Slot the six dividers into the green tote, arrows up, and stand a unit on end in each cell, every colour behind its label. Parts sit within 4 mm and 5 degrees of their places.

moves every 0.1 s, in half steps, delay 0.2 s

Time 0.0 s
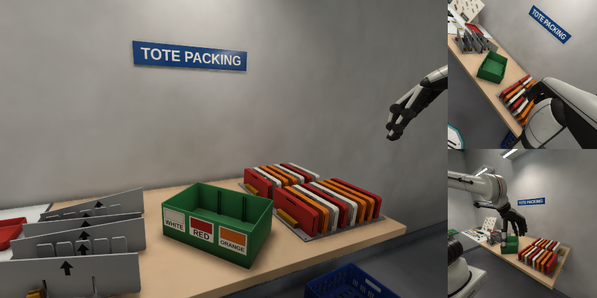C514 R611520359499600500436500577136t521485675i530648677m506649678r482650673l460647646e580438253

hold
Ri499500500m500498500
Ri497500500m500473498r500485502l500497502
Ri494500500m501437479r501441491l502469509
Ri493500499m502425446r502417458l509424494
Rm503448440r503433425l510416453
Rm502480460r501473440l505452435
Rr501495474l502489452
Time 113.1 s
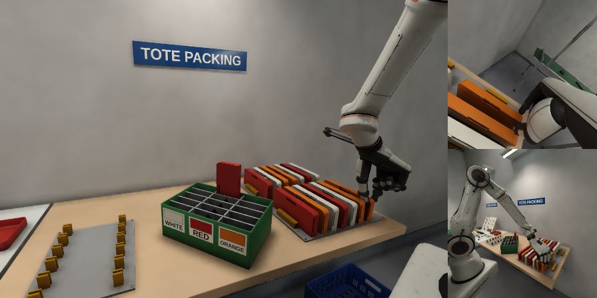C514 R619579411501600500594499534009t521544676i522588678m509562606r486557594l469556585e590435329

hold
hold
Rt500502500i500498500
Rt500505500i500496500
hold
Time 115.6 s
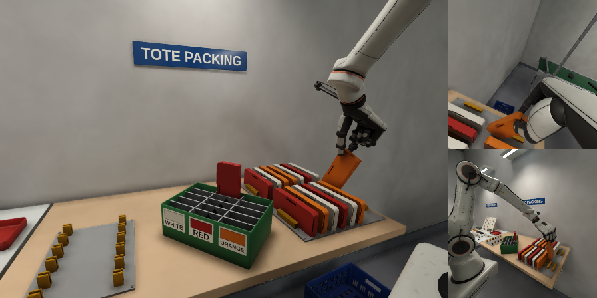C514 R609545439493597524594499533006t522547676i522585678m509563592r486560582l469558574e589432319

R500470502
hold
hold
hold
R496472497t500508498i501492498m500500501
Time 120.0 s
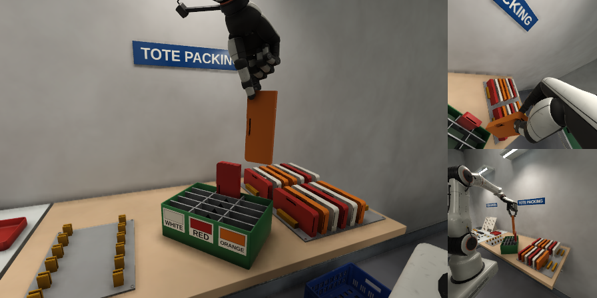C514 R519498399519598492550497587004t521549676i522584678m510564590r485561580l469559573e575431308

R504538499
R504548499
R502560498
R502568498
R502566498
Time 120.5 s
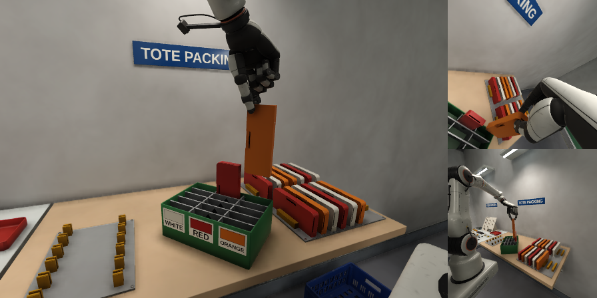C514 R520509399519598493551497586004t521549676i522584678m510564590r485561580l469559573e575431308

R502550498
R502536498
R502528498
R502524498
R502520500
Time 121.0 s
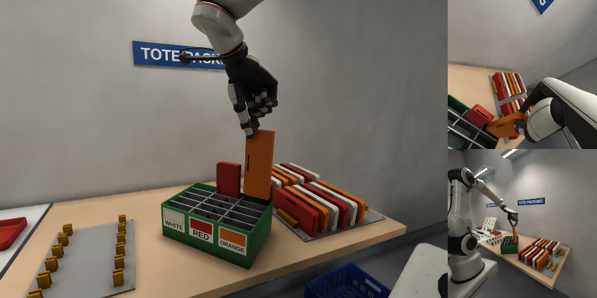C514 R520525399519598493551497586004t521549676i522584678m510564590r485561580l469559573e572432310

R502518500
R502510498
R502502498
hold
R502500500
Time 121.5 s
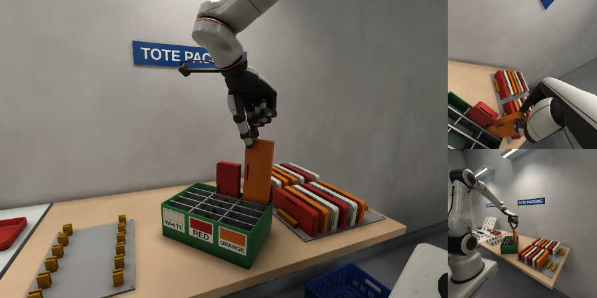C514 R520530399519598493551497586004t521549676i522584678m510564590r485561580l469559573e571432311

hold
hold
hold
R502514498
R502534498
R502548498
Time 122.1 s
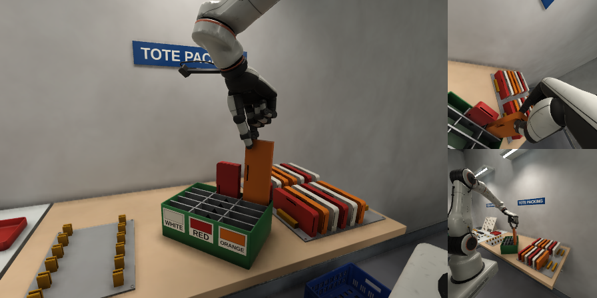C514 R520531399518598493551497586004t521549676i522584678m510564590r485561580l469559573e571432312

R502550500
R502544500
R502538498
R502530498
R502526500
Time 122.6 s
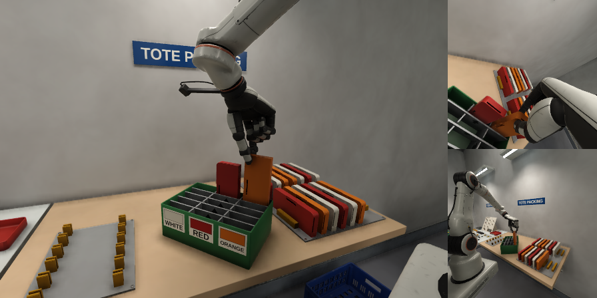C514 R520543399519598493551497586004t521549676i522584678m510564590r485561580l469559573e567434315

R502520500
R502514498
R502508498
R502504498
hold
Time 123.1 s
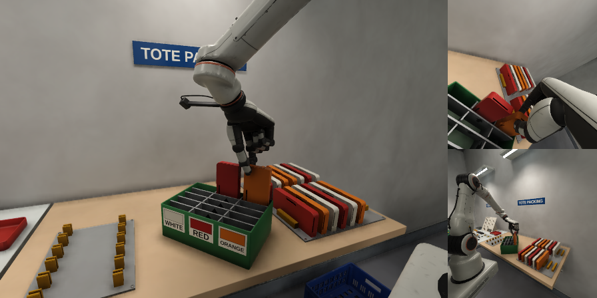C514 R520550399519598493551496586004t521549676i522584678m510564590r485561580l469559573e565435317

hold
Rt502512496i502488496
Rt500501500i500499500
Rt500499500i500501500
Rt500499500i500502500
R502496498t500498500i500502500
R502490498
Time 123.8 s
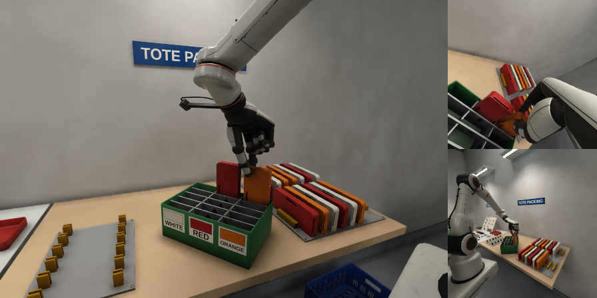C514 R520551399519598493551496586007t521547676i522586678m510564590r485561580l469559573e564435317

R502478500
R502466500t500499500m500498504r500499502l501498503
R504456499t500499500i499501500m500497506l501497504
R508452499500502500500t500503500i500498500m499499515r501497513l501497511
R526454502502506500500i500497499m499500512
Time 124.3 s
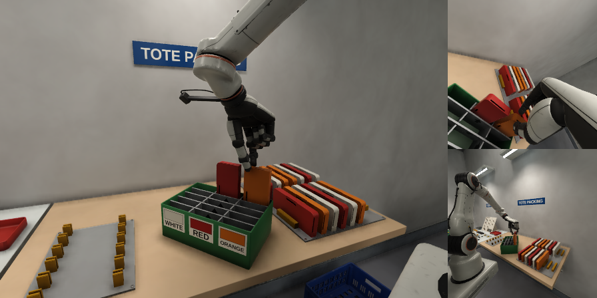C514 R520545399518598493551496586009t521545676i522588678m510562592r485560582l469558574e566434316

R546460504502510500500t501511497i501489497m499501504r500499505l501500504
R572470506504514503500t500501500i500499500m500501502r500500502l501500502
R592480507503520505500t501507498i501494498m500500499r500500499l501500499
R602490507503522505500t499496502i499504502m500500502r500500502l500500501
R604496507504522503500t500501500i500499500m499500500r499500500
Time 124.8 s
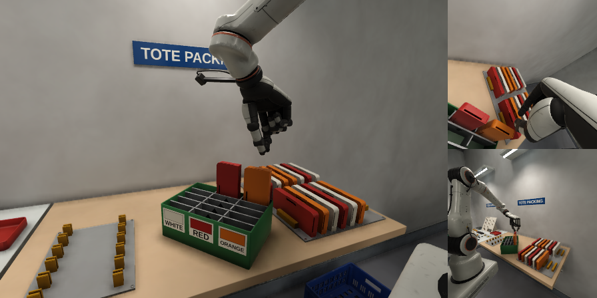C514 R532535400516599494559496581000t522551675i523583677m509562604r486557593l470556584e574431311

R602500509506520503500t501508498i501492498m500500496r500500497l500501497
R600504509506520503500t500498501i500501501m500500501r500500501l501500500
R600506507504522503500i499505502
R600510507504522503500t499493502l500500502
R600514509506522503500l500500501
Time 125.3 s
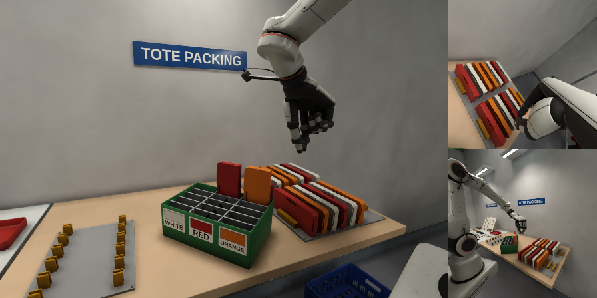C514 R557535402510599495572497569000t522555675i523578676m509562602r486557591l470556582e585429303

R600516509506520501500
R598522508504520501500
R594530508504520503500
R592540507506520503500
R588546507506520501500
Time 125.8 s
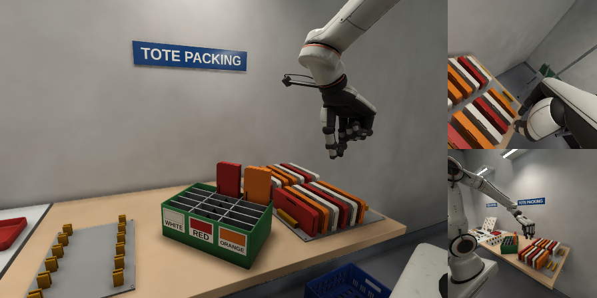C514 R583539405504600496585498553003t521549677i522584678m509562606r486557594l470556585e589429299

R578558505504518499500
R566572505504514499500
R548584504504510501500
R532588501502508500500
R516570501
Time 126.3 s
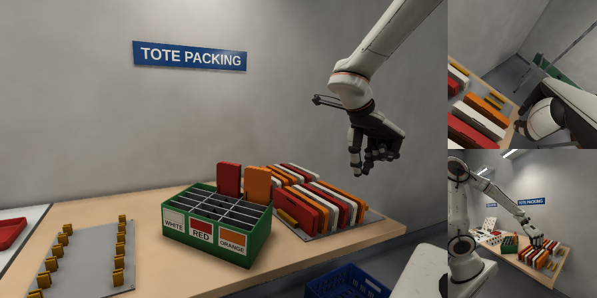C514 R607556407500600499593500537003t521549677i522584678m509562606r486557594l470556585e589429307

R506552499
R500526498
R498508500
hold
hold
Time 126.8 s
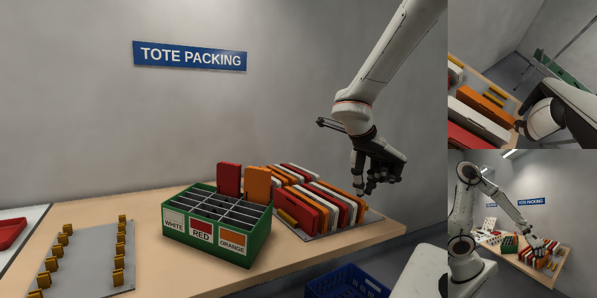C514 R611570407500600500594500535003t521549677i522584678m509562606r486557594l470556585e588432319

hold
hold
hold
R498500500
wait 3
R502514498t500496500i499504500
R502528498502502500500
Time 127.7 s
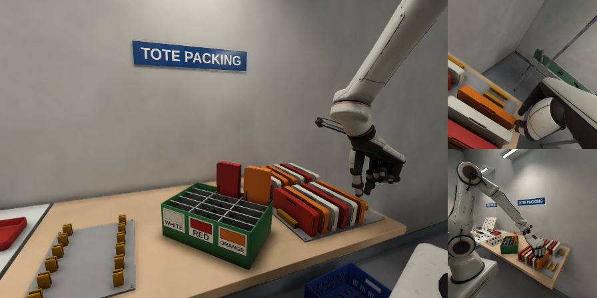C514 R610570407501600500594499535003t521549677i522584678m509562606r486557594l470556585e588432320

R502532500
R500526500i500502500
R500522500
R500520498
R500518498
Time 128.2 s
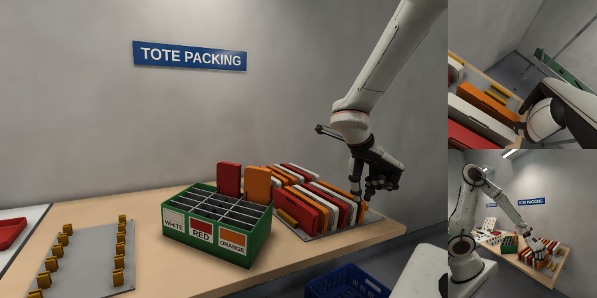C514 R611577408500600501594499534008t521545677i522587678m509562606r486557594l470556585e587434325

R500516498t501499500
R500510500
hold
hold
Rt500504500i500497500
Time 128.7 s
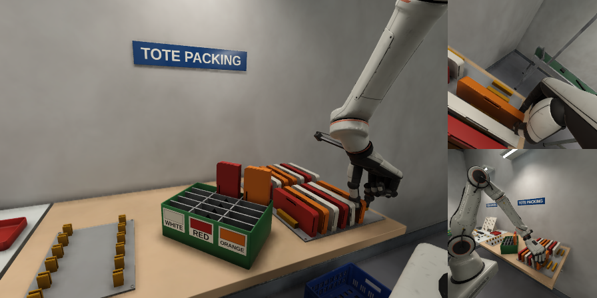C514 R611581408500600501594499534009t521544677i522588678m509562606r486557594l470556585e587435329

Rt500506500i500495500
Rt499506500i500495500
Rt500503499i500498499
Rt501506498i501495498m500500497r500500497l500500498
Rt501507498i501494498m500499495r500500496l501500496
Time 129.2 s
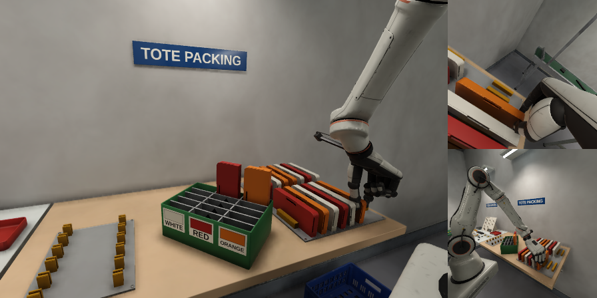C514 R611581408500600501594499534006t521546677i522585679m509562606r486557594l470556585e587435329

Rt501507498i501493498m500500495r500500496
Rm500500495r500500496l501501496
R500494498m500500495r500500496l501501496
R500470500504500501500m500500496r500500496
R498442502508500503500m500500496r500501496l500501497
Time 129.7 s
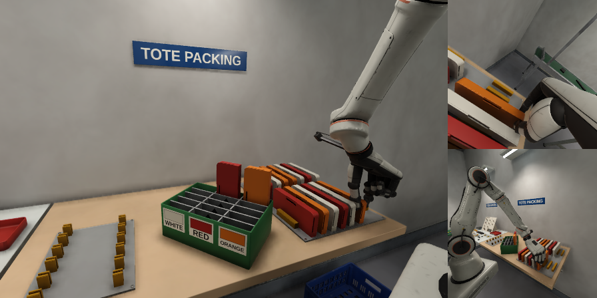C514 R611581408500600501594499534005t521547677i522585678m509562600r486557589l470556580e587435329

R494420511512500504500m500500496l500501497
R490410523515500505500
R485414540515500507500m500501497r499502498l500501499
R479426555515500507500
R474442573513500506500
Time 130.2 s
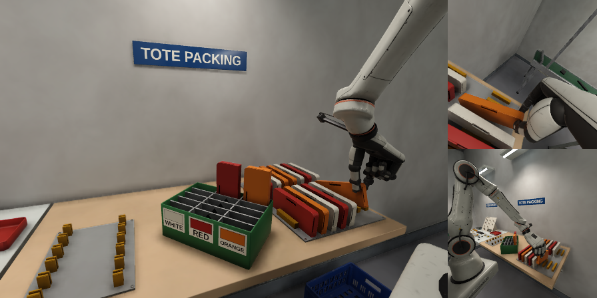C514 R609565411498600510594499534005t521547677i522585678m509562594r486558584l470558575e588431315

R469454578513500506500
R472468572512500504500
R478472561510498504500
R485458540508498503500
R492440521
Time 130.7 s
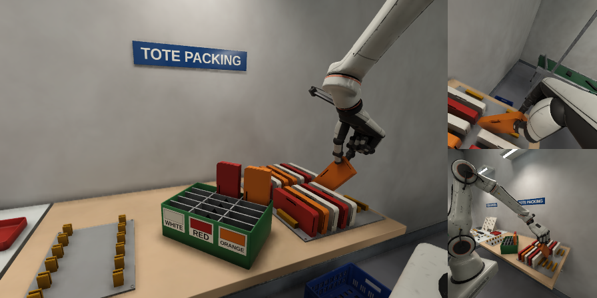C514 R602550430493597521594500534005t521547677i522585678m509563592r486559583l469559575e588431316

R497436508
R497446504502500500500
R498470500
hold
hold
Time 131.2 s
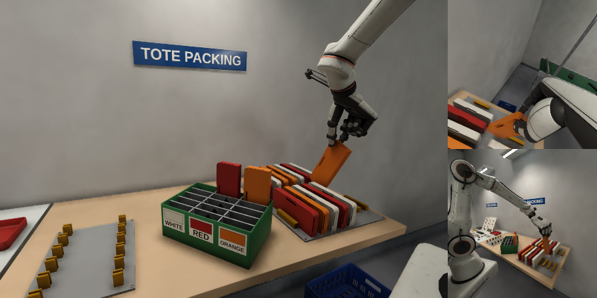C514 R599537437491597524594500534005t521547677i522585678m509563592r486559583l469559575e588431314

hold
R498472498t502513496i502488496m500499501
R494442497t502522493i503479493
R485416491498496498500t503527491i504474491m500500499r500501499l500500499
R472406483496492497500i505474490m500501498r500501498
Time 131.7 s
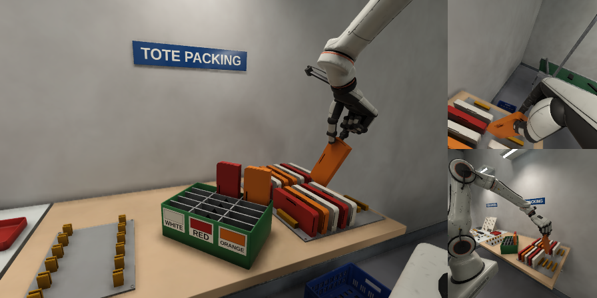C514 R599534437491597525594500534005t522548677i522585678m509563592r486559583l469559575e588430312

R457408477495490495500m500501498r500501497l500501498
R446416471493488493500m500501498
R435426467491486492500i503475490
R427436463491484492500
R419444460489482492500
